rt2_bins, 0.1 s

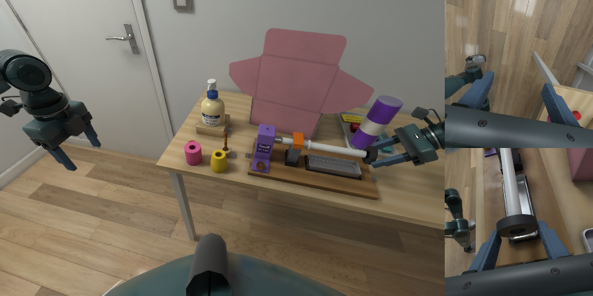R 487 -485 99, 20 68 -70, 96 -29 0, 57. L 461 329 180, 0 0 -100, 96 -28 -1, 74. Base. Head -3 44. Camera 111 -4 524, 71 -3 -70, -5 -100 0

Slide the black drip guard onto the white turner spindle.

0 129 131 128 128 128 128 147 128 128 128 128 128 128 83 128 128 128 128 128
